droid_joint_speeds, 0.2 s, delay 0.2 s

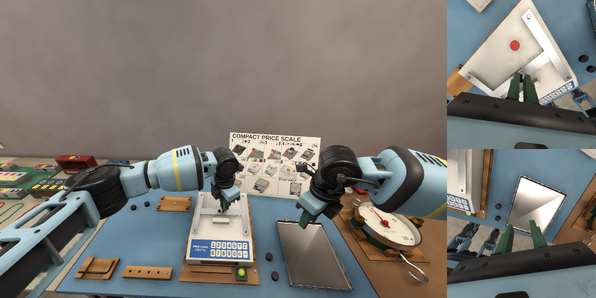R joints 98 55 -88 122 -92 90 -144, 379 -237 185, 1 0 -100, 51 -86 0, 33. L joints 89 11 -87 82 80 -89 16, 471 10 117, -1 0 -100, -80 -59 1, 9. Torso joints 507. Base. Camera 116 3 602, 84 3 -55, 3 -100 0

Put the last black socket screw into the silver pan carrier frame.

[0.00, 0.00, 0.00, 0.00, 0.00, 0.00, 0.00, 0.70, -0.04, -0.01, -0.02, -0.03, -0.04, 0.04, -0.02, 1.00, 0.000, 0.000, 0.000, 0.00]
